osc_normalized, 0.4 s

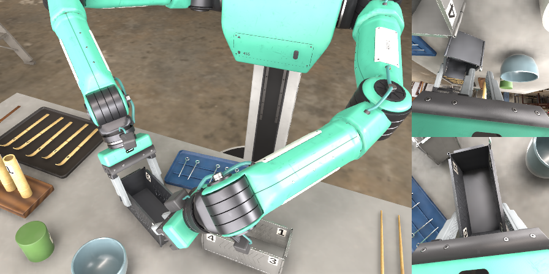R 660 -171 55, 22 42 -88, 88 -48 -1, 78. L 751 -73 99, -15 -66 -74, 97 -22 0, 22. Camera 1092 133 646, -72 -26 -64, -34 94 1

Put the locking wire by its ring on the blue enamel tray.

[0.000, 0.000, 0.000, 0.000, 0.000, 0.000, -0.31, -0.017, -0.067, -0.069, -0.004, 0.015, 0.012, 0.60]
